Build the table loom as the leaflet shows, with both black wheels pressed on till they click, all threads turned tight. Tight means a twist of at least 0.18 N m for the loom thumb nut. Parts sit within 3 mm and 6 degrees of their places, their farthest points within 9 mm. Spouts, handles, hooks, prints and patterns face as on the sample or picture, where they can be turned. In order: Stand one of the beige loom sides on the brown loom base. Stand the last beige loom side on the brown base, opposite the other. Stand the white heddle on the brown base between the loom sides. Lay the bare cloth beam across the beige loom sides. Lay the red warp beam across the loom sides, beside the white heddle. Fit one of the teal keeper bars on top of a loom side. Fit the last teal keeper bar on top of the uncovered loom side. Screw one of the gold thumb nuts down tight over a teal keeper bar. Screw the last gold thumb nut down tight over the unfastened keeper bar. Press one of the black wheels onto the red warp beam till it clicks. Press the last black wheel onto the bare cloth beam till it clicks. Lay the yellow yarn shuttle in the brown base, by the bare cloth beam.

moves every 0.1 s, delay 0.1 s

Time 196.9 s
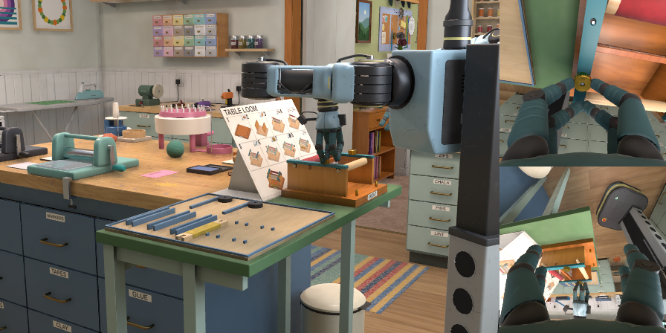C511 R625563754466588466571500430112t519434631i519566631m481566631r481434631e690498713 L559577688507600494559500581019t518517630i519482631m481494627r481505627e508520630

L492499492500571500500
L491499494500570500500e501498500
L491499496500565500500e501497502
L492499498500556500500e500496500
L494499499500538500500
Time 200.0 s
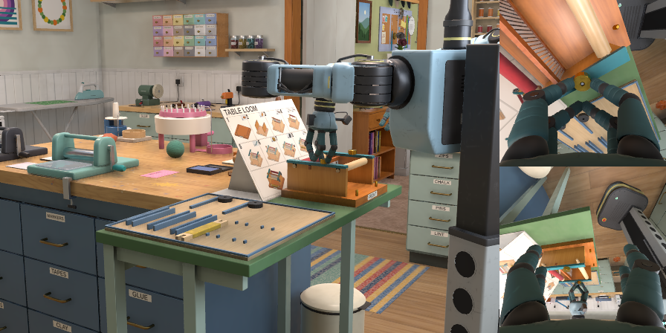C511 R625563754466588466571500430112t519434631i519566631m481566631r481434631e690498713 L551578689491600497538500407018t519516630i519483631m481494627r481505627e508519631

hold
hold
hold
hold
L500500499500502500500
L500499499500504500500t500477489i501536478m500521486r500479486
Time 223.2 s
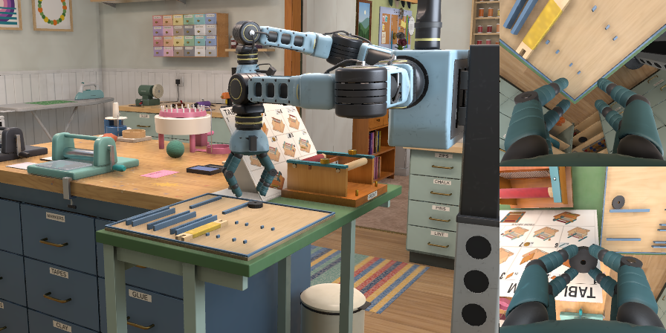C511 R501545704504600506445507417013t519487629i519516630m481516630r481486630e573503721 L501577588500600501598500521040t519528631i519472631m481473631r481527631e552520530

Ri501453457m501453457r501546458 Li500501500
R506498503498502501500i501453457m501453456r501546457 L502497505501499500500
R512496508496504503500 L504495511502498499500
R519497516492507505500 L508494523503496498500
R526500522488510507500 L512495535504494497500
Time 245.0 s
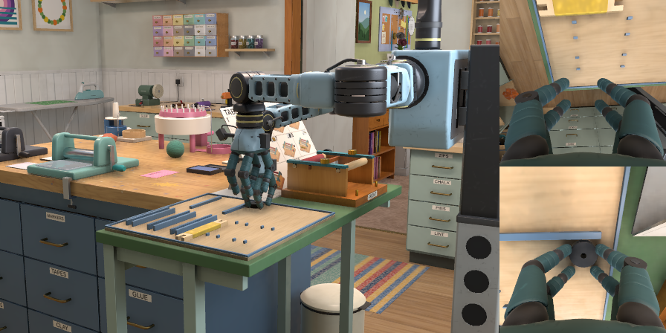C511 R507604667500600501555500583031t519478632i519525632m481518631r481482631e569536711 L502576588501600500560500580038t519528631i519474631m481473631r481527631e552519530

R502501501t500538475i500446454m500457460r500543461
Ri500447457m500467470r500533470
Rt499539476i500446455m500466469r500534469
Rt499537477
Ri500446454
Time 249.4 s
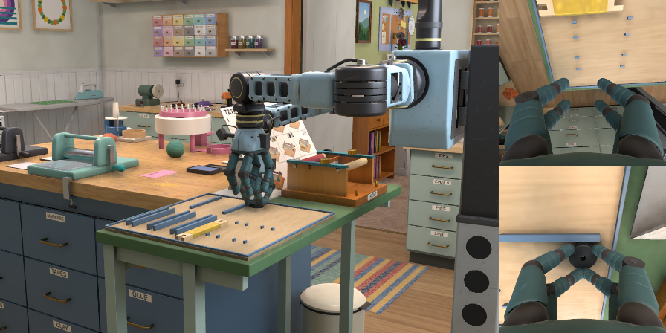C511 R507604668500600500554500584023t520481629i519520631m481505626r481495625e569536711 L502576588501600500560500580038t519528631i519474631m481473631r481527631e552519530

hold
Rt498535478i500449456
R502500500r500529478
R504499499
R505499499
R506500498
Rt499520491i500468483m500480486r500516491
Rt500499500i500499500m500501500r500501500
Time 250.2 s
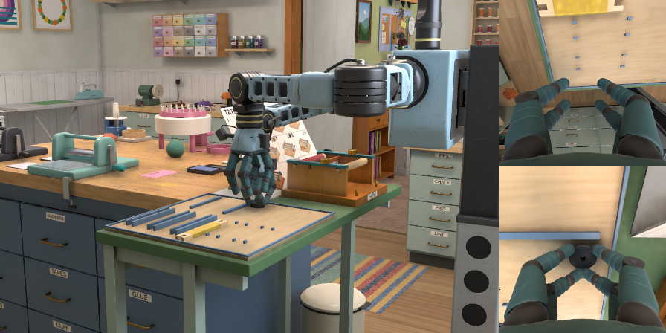C511 R508604667500600500554500584023t520481629i519520631m481505626r481495625e569536712 L502576588501600500560500580038t519528631i519474631m481473631r481527631e552519530

Rt500498500i500502500m500502500r500498500
Rt500496500i500504500m500504500r500496500
R502501500t499494500i500506499m500512502r500487502
Rt499492501i500506500m500515504r500482505
Rt499495501i500503500m500516504r500483505
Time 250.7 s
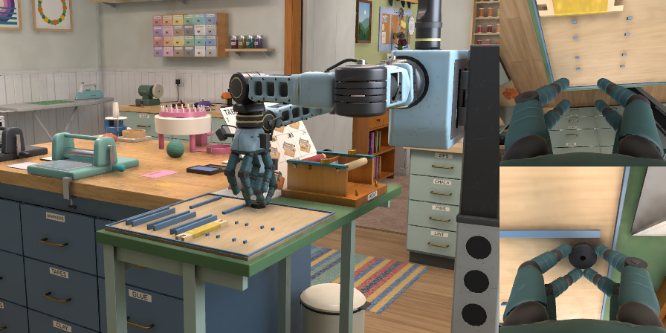C511 R508604667500600500554500584035t520475630i519526631m481513627r481487626e569536712 L502576588501600500560500580038t519528631i519474631m481473631r481527631e552519530

Rt499499501m500511503
R500499501i500499500
R498499502
R498499503t500510501i500488500m500490501r500511501
Rt500511500
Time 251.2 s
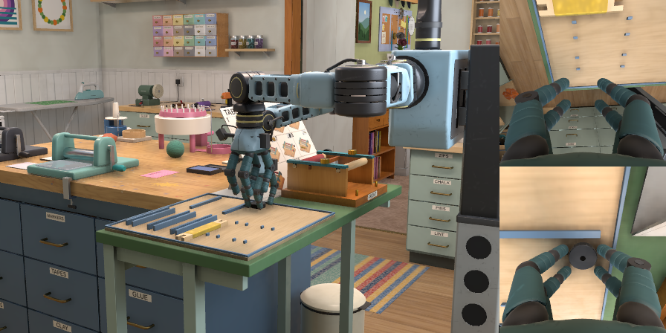C511 R508604667500600500554500584039t519473631i519528631m481526630r481474631e569536712 L502576588501600500560500580038t519528631i519474631m481473631r481527631e552519530

Rt500512500i500488500m500490500r500511500
Rt500509496i500485494m500486494r500514494
Rt500520490i500468483m500471484r500528484
Rt500528484i500457471m500461473r500538474
Rt499529484i500457470m500468478r500532478
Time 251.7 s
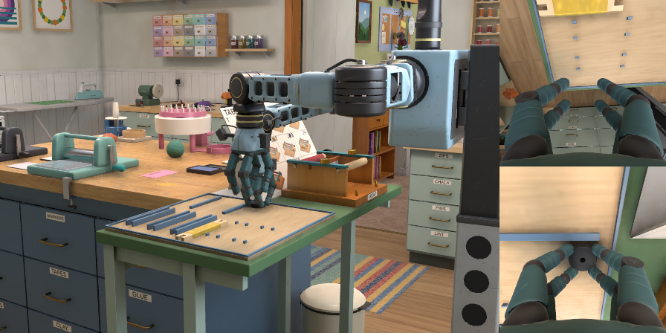C511 R507604668500600500554500584023t519480631i519520631m481513629r481488629e569536712 L502576588501600500560500580038t519528631i519474631m481473631r481527631e552519530

Rt498528485i500457471m500479487r500523486
Ri500457470m500482489
hold
hold
R503499499
R504498498
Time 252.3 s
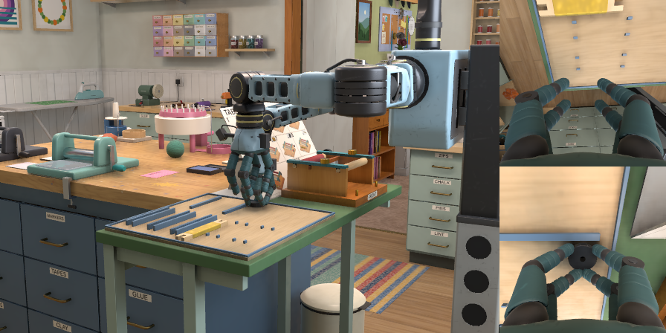C511 R507604668500600500554500584023t521481630i519520631m481506626r481493627e569536712 L502576588501600500560500580038t519528631i519474631m481473631r481527631e552519530

R505499498i500456469m501482490r501521487
Rt498522490i500464479m500486493r500516491
R503500500t499508497i500487495m500495498r500506497
Rt500499500i500501500m500501500r500499500
Rt500497500i500503500m500503500r500497500
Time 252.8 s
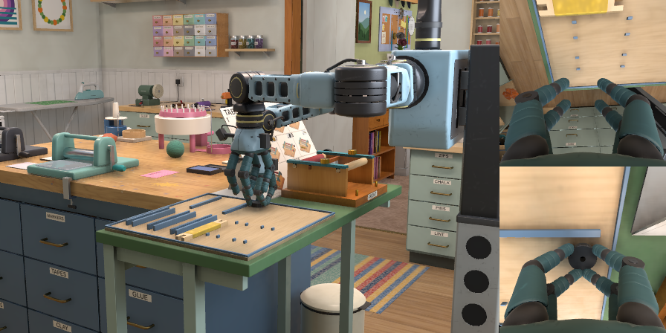C511 R508604667500600500554500584024t521481630i519521631m481506626r481492627e569536712 L502576588501600500560500580038t519528631i519474631m481473631r481527631e552519530

Rt500496500i500505500m500505500r500495500
R502499500t499490500i500508499m500518503r500482502
Rt498489501i500508499m500523504r500480503
Rt498495501i500504500m500517504r500485503
Rt499500501i500501500r500493502
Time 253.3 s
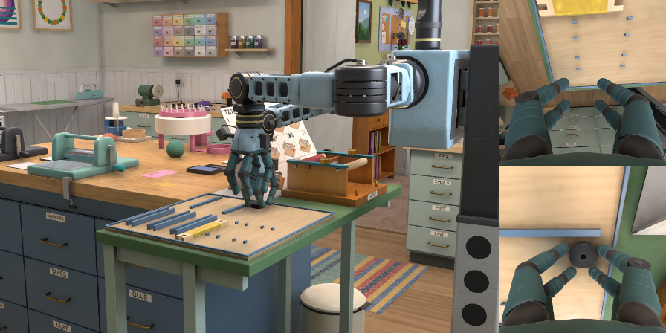C511 R509604667500600500554500584042t520470630i519529631m481520629r481479629e569536712 L502576588501600500560500580038t519528631i519474631m481473631r481527631e552519530

Rt499503500i500499500m500502501
Rr500499501
Ri500499500
Ri500499500
hold
Rm500501500
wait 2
R499500503
R496501504500501500500
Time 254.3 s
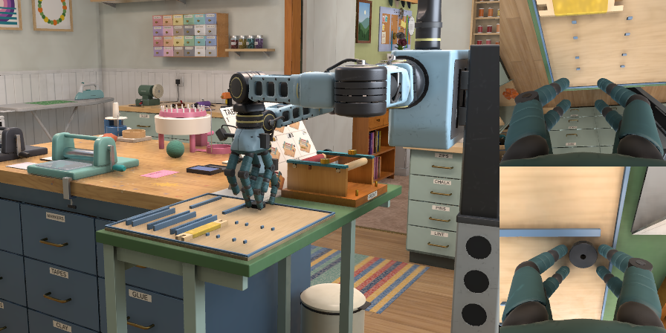C511 R508604667500600500554500584042t518471631i519529631m481529631r481471631e569536712 L502576588501600500560500580038t519528631i519474631m481473631r481527631e552519530

R496501504
hold
R501500501
hold
Rt500506500i500494500m500494500r500506500
Rt500512500i500488500m500488500r500512500
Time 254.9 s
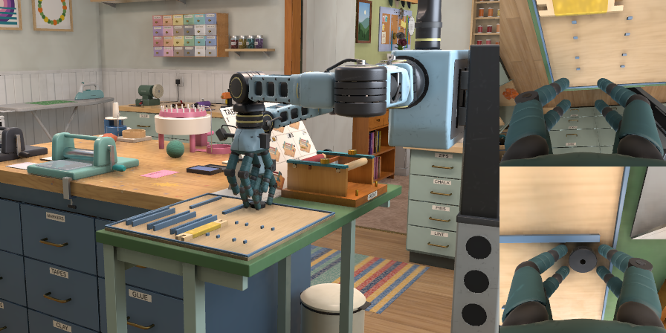C511 R507604668500600500555500584042t518471631i519529631m481529631r481471631e569536711 L502576588501600500560500580038t519528631i519474631m481473631r481527631e552519530

Rt500512500i500488500r500512500
Rm500492500
Rt500510496i500483494m500484494r500517494
Rt500524487i500462478m500463478r500537478
Rt500536475i500450457m500450458r500549457
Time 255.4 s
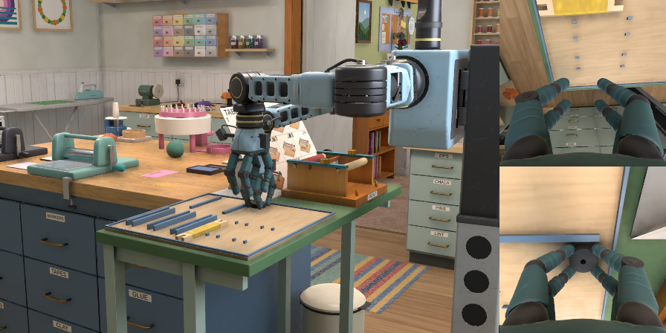C511 R507604668500600500555500584021t519482631i519520631m481519631r481482631e569536711 L502576588501600500560500580038t519528631i519474631m481473631r481527631e552519530

Rt499530481i500457467m500457467r500542467
Rt498523488i500464476m500465477r500534477
Rt498520490i500465477m500467479r500533478
hold
hold
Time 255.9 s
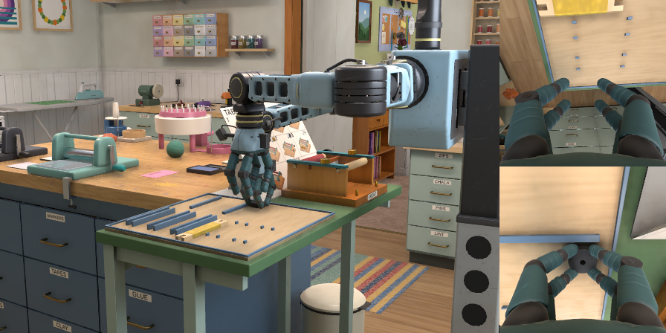C511 R507605668500600500555500584013t521486628i519516630m481514629r481486629e569536711 L502576588501600500560500580038t519528631i519474631m481473631r481527631e552519530

R501491501500501500500 L505497506501500500500
R501482501499503501500 L510494513502500499500
R502469501498505501500 L517494524505500497500
R503458502498507502500 L522496534508499496500
R508447506497508502500 L529500544511499493500
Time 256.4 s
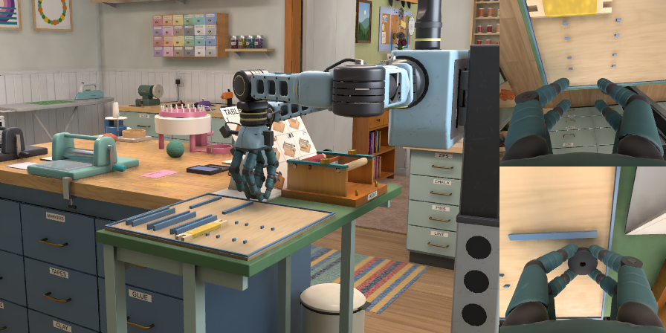C511 R507598668499600499558502582013t521486628i519516630m481514629r481485629e569534713 L505575593502600503560496580038t519528631i519474631m481473631r481527631e551519531

R515442510496510502500t497524487i501460470m501463473r501538472 L533502552513499492500
R523446517494515502500t497527484i501457465m501459468r501542467 L537504557513499491500
R530454522492522502500t497530481i501454459m501456462r501545461 L539504559513498491500
R535465526488531503500i501454459m501456462r501545461 L539504559513498491500
R540473529484539502500i501455459m501456462r501545461 L539505559513498491500
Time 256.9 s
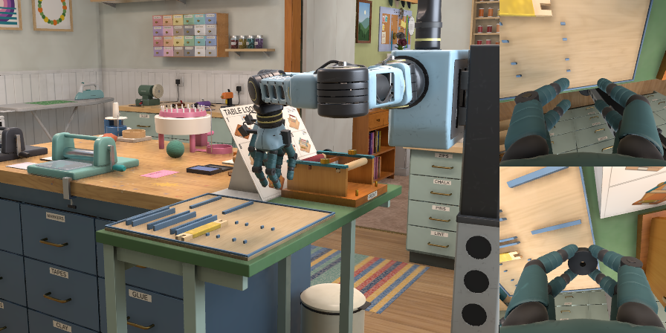C511 R514576673494599492574510567013t520486628i519515629m481514629r481486629e573526728 L519576616513597521557475579038t519528631i519474631m481473631r481527631e545520534

R546480534482543501500i501455459m501456462r501544461e550513561 L539505560512499492500e471503521
R552484539480543499500 L539505560512499492500
R556486542479543498500 L539505559512499492500
R559488544477543496500 L540505559513499491500
R559489544476542494500 L540505559514498491500
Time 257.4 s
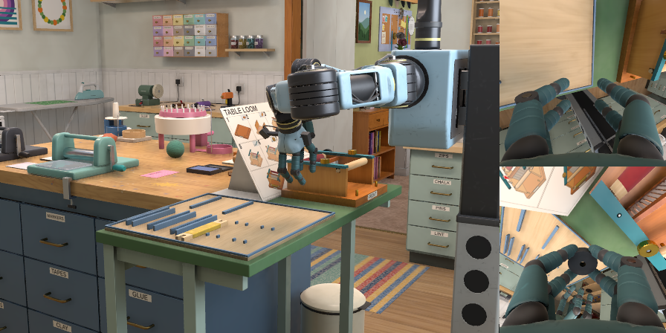C511 R536567690479593470597523500013t520486628i519515629m481514629r481486629e603531758 L537579644525589538551454573038t519528631i519474631m481473631r481527631e530523547

R559491543474541492500 L540505559514498491500
R557493541473541490500t497529482i501455459m501456462r501545461 L539505559512499492500e471514545
R555495540472540488500i501455459m501456462r501545461 L539504559510499493500e471512551
R552496539470538486500i501455459m501456462r501545461 L537503556507499495500
R550498539469537486500i501455459m501456462r501545461 L535501551
